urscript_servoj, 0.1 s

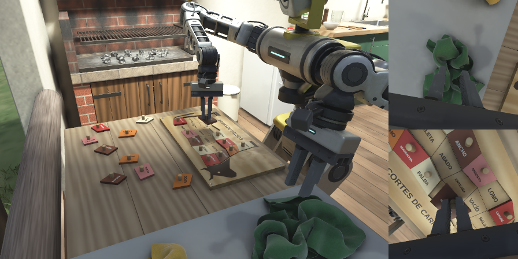R joints 112 43 -119 137 -91 63 16, 298 -120 72, 4 11 -99, 96 -27 1, 11. L joints 130 103 -108 128 -92 100 34, 314 420 173, 25 4 -97, 15 -99 0, 25. Torso joints 388. Base. Camera 613 746 498, -26 -84 -47, -95 30 0
servoj([1.9609, 0.7510, -2.0760, 2.3854, -1.5834, 1.0954, 0.2758]) # right
rq_move(231) # right
servoj([2.2621, 1.7948, -1.8798, 2.2276, -1.6079, 1.7443, 0.5858]) # left
rq_move(198) # left
set_torso([0.388])
set_base([0.000, 0.000, 0.0000])

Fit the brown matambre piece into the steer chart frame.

servoj([1.9075, 0.7181, -2.0992, 2.4011, -1.6647, 1.0686, 0.3264]) # right
rq_move(238) # right
servoj([2.2622, 1.7947, -1.8797, 2.2286, -1.6077, 1.7444, 0.5868]) # left
set_base([0.000, 0.000, 0.0001])
